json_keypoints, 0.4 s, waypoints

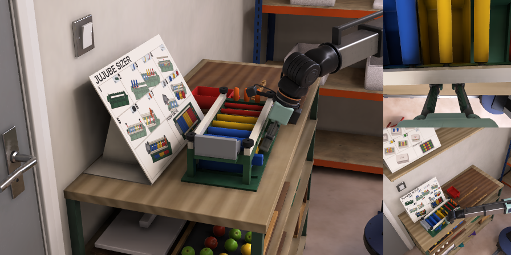R 765 -338 886, 10 -33 -94, -96 -28 0, 15. Base. Camera 1990 220 1526, -77 -50 -41, -54 84 -1
{"arm": {"points": [753.6, -298.4, 998.5, 782.3, -333.1, 885.8, 748.4, -343.1, 885.9]}, "base": [0.0, 0.0, 0.000]}

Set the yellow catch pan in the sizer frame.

{"arm": {"points": [753.6, -298.4, 998.5, 788.1, -331.4, 885.8, 742.5, -344.9, 885.9]}, "base": [0.2, 0.1, 0.000]}
